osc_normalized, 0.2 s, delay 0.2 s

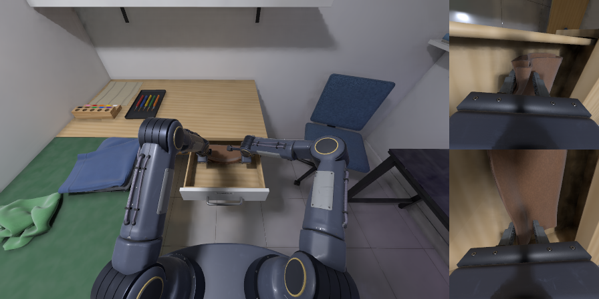R 640 -112 719, 41 0 -91, 91 -1 41, 37. L 642 110 720, 41 -1 -91, 91 -1 41, 37. Base. Head 0 49. Camera 52 -1 1462, 66 0 -75, 0 -100 0

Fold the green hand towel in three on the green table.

[-0.041, -0.001, 0.000, 0.000, 0.060, -0.001, 0.10, -0.040, 0.003, 0.001, 0.002, 0.059, -0.001, 0.09, 0.000, 0.000, 0.000, 0.000, 0.000]
